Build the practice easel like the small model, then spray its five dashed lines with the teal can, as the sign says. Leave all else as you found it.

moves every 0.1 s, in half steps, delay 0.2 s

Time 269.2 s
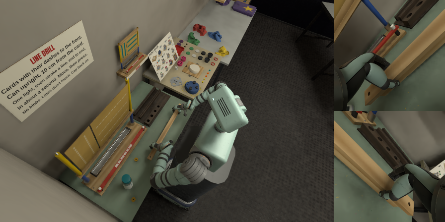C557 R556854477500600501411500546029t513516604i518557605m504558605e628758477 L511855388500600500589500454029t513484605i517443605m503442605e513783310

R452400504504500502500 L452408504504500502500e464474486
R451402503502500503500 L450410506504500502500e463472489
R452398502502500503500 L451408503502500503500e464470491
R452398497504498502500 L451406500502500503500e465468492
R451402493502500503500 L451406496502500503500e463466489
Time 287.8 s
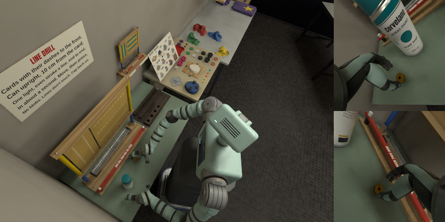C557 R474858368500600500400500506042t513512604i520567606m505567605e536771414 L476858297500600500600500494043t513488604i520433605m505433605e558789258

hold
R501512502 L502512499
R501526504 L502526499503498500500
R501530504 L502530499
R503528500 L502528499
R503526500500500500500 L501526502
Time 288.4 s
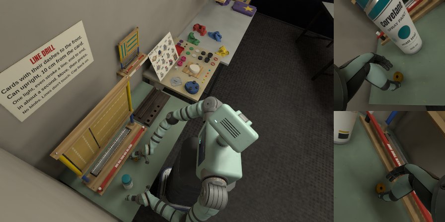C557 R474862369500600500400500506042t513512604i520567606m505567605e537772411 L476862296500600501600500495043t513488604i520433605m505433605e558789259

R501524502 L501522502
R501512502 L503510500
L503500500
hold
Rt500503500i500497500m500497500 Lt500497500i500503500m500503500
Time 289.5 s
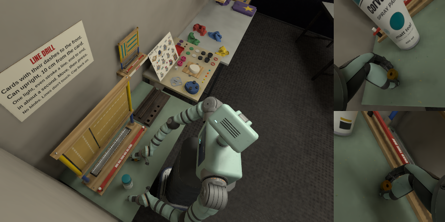C557 R474868369500600500400500506032t513517605i520561606m505561605e539774404 L476868296500600501600500495032t513483604i520439605m505439605e556789262

R503498500t500504500i500494500m500495500 Lt500496500i500505500m500505500
Rt500499500i500499500m500495500 Lt500501500i500505500m500505500
Rt500504499i500497499m500499499 Lt500497499i500501499m500502499
Rt501512497i499494498m500496498 Lt501488497i499504499m500504498
Rt502520495i499491497m500494497 Lt502480495i499506498m500506497
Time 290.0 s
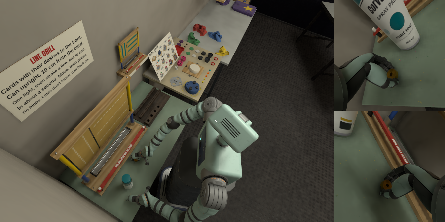C557 R474868369500600500400500506025t513518605i520556606m505556606e539774404 L476868296500600501600500495025t513482605i520445606m505445606e556789262

Rt502520494i499491497m500492497 Lt501480495i499508498m499507497
Ri499490497m499491497 Li499509498m499509497
Rt501519494 Li498510497m499510496
Ri498490497
hold
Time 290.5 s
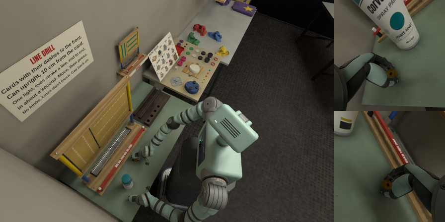C557 R474868369500600500400500506021t513522604i521554605m505556605e539774404 L476868296500600501600500495021t513478604i520445605m505444605e556789262

hold
hold
L500498500
hold
hold
R501474502 L503474500
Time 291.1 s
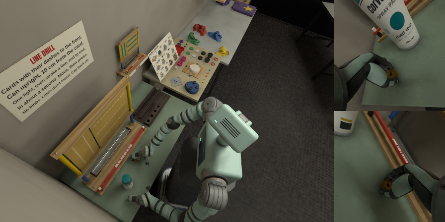C557 R474868369500600500400500506021t513522604i520554605m505556605e539774404 L476868296500600501600500495021t513479604i520445605m505445605e556789262

R501450502e486482554 L503450500e510496473
R500432503500498500500e480474563 L500432497498498501500
R497422507501494502500e483468563 L498420497501496502500
R492412510501490504500e481460564 L494410495501492502500
R488406514501488504500 L489402491501488502500
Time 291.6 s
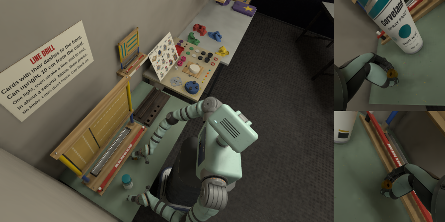C557 R474859369500600500400500506021t513522604i520554605m505556605e536771413 L476859296500600500600500495021t513479604i520445605m505445605e558789258

R486404515502486503500 L486402490503486500500
R484402516503484505500 L488402489502486503500
R484402516503484505500e480438548 L488400489502484503500
R486402515503484505500e478432542 L488400489501484502500t500482495i499508498
R484402516503484505500 L488400489501486502500
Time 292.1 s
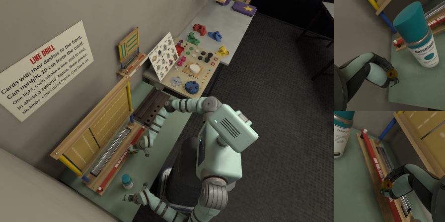C557 R470835373495600502400496494021t513522604i520554605m505556605e532759430 L472834293498600503600502506021t513479604i520445605m505445605e560788255

R484402516501484504500 L488402489502486503500e474500516
R486404515501484504500 L486402490502486503500e468500520
R486404515503486505500 L486400490501484502500e461500532
R484402516503486505500 L488400489501484502500
R484402516503484505500 L486400488502484503500
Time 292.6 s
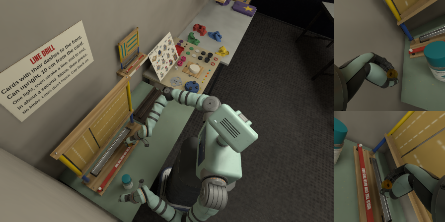C557 R466808377490599503403491478021t513522604i520554605m505556605e528741441 L468807290495600505598504520021t513479604i520445605m505445605e555788259

R488410514502486503500 L484402484504480502500
R489420512502488503500 L481406479504476502500e436486552
R496450508 L477412474503472505500e433476530
R500480503 L474418470503468505500e435472529
R502496499500500500500 L477430470505472504500
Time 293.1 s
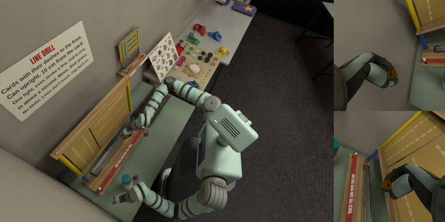C557 R461784381485599505407488465021t513522604i520554605m505556605e528723448 L464781286492599507593505538021t512479604i520445605m505445605e541787271

R502498499 L484444477503478505500
L492468489501486502500
hold
L503496500
L503496500498500501500
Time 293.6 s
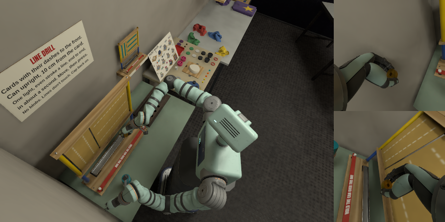C557 R461782381485599505407488465021t513522604i520554605m505556605e528722448 L458765279487599508582506558021t512479604i520445605m505445605e528780280

hold
Rt502518495m500490496
B500500499
B502501491
B505502477
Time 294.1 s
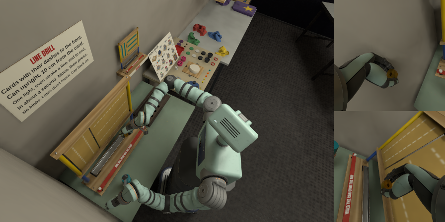C557 R461782381485599505407488465021t513522604i520554605m505556605e528722448 L458764279487599507581507558021t512479604i520445605m505445605e528780280

B508503461
B510503447
B512504438
B513504433
B513504433
